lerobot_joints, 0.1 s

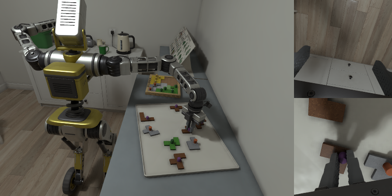R joints 99 73 90 83 86 81 -106, -132 -650 28, 0 0 -100, -76 -65 0, 14. L joints 116 48 -102 90 -73 98 -138, 469 254 195, 0 0 -100, 0 100 0, 110. Torso joints 363. Base. Camera -833 -462 644, 84 5 -54, 9 -99 4
{"right_j1.pos": 99.3, "right_j2.pos": 72.6, "right_j3.pos": 90.1, "right_j4.pos": 83.0, "right_j5.pos": 86.1, "right_j6.pos": 81.4, "right_j7.pos": -106.1, "right_grip.pos": 13, "left_j1.pos": 116.2, "left_j2.pos": 47.7, "left_j3.pos": -101.6, "left_j4.pos": 90.1, "left_j5.pos": -72.6, "left_j6.pos": 97.9, "left_j7.pos": -138.1, "left_grip.pos": 100, "t1.pos": 362.7, "forward.pos": 0.0, "left.pos": 0.0, "turn_left.pos": 0.0}

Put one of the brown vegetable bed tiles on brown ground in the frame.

{"right_j1.pos": 98.8, "right_j2.pos": 72.0, "right_j3.pos": 86.4, "right_j4.pos": 83.4, "right_j5.pos": 86.8, "right_j6.pos": 85.4, "right_j7.pos": -105.9, "right_grip.pos": 0, "left_j1.pos": 116.2, "left_j2.pos": 47.7, "left_j3.pos": -101.6, "left_j4.pos": 90.1, "left_j5.pos": -72.6, "left_j6.pos": 97.9, "left_j7.pos": -138.1, "left_grip.pos": 100, "t1.pos": 362.7, "forward.pos": -0.1, "left.pos": 0.0, "turn_left.pos": 0.0}
